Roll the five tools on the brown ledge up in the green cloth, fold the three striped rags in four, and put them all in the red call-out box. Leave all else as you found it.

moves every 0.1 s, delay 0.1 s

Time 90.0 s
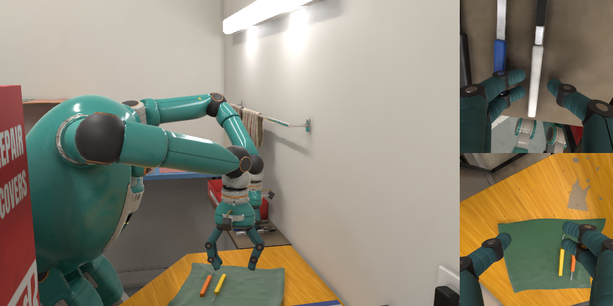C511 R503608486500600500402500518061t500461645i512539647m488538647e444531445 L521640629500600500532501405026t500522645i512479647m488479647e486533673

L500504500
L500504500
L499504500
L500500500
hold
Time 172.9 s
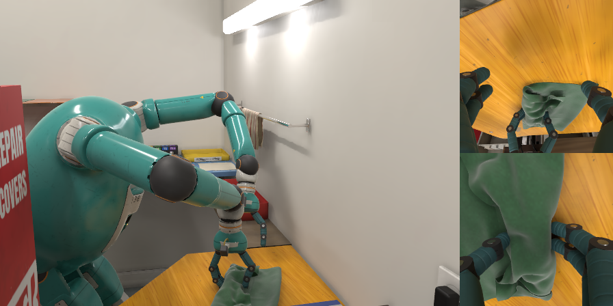C511 R501641528501600499401501517046t500460646i512523648m488523648e472555465 L511629574493593463599500483110t500564645i512437647m488437647e494531651

Rt500500499i500492499m500492499
R500500500t500501500m500492499
Rt500501500i500493499m500492499
R499500500t500501500i500493499m500492499
Rt500501500i500492499m500492499
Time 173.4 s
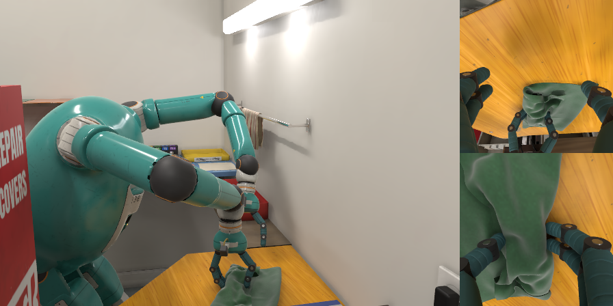C511 R501641528500600499401501517046t500454645i512518648m488518648e472555465 L511629574493593463599500483110t500564645i512437647m488437647e494531651

R499501500m500492499
R499500500t500501501i500492499m500491499
R499500500i500492499m500491499
R499501500t500502500i500492498m500496498
R499501500t500503500i500491498m500498498
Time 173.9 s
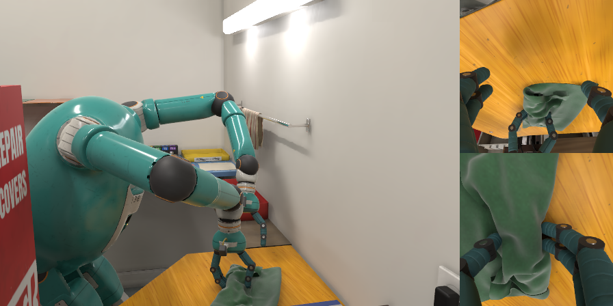C511 R500641528501600499401501517046t500450645i512513648m488513649e472555465 L511629574493593463599500483110t500564645i512437647m488437647e494531651

R499501500t500503500i500491498
Rt500506500i500495498m500494498
Rt500510500i500492496m500491497
Rt500514500i500490495m500489496
hold
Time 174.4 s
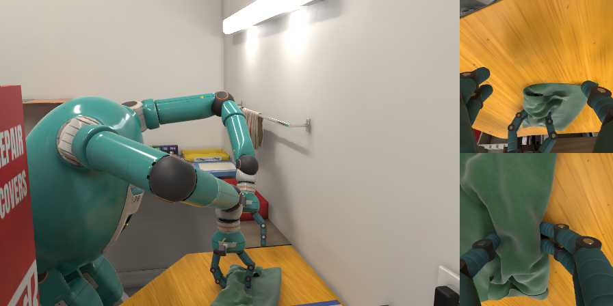C511 R500641528501600499401501517045t500448645i512510648m488511647e472555465 L511629574493593463599500483110t500564645i512437647m488437647e494531651

Rm500491497
hold
hold
hold
hold
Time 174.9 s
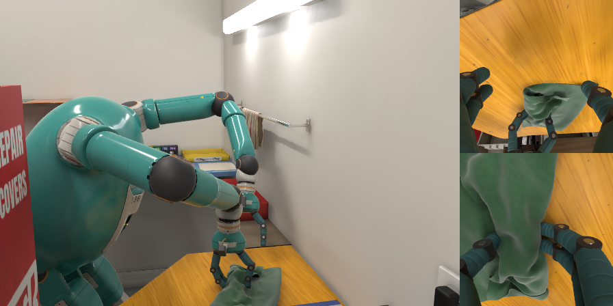C511 R500641528501600499401501517044t500449645i512510647m488509647e472555465 L511629574493593463599500483110t500564645i512437647m488437647e494531651

hold
hold
hold
hold
hold
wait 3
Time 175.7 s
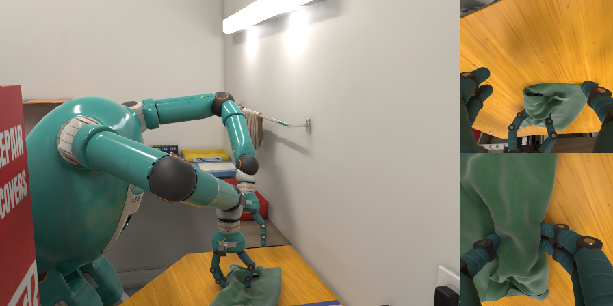C511 R500641528501600499401501517044t500449645i512510647m488509647e472555465 L511629574493593463599500483110t500564645i512437647m488437647e494531651

hold
R500499501501500502500
R499498501501500504500
R500498500501500506500
R500497500501500508500
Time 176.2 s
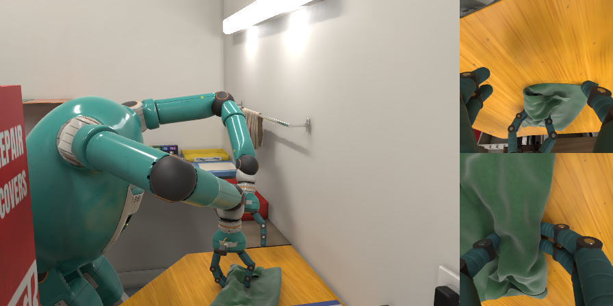C511 R500640528497600501402497517044t500449645i512510647m488509647e472555465 L511629574493593463599500483110t500564645i512437647m488437647e494531651

R500496500501500510500
R500495500502500511500
R501494500502500511500
R501494500502500511500
R501495500502500511500
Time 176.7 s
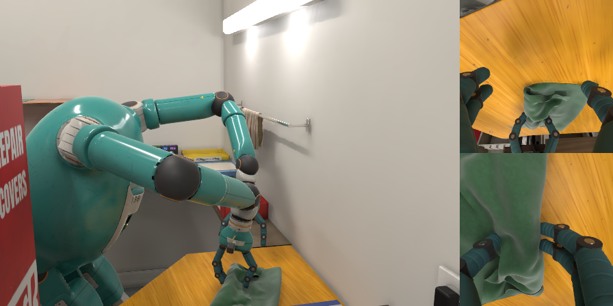C511 R499638528478597504404477517044t500449645i512510647m488509647e474555467 L511629574493593463599500483110t500564645i512437647m488437647e494531651

R501496500502500511500
R501496500502500511500
R501495500501500511500
R501495500501500511500
R502496501502499510500
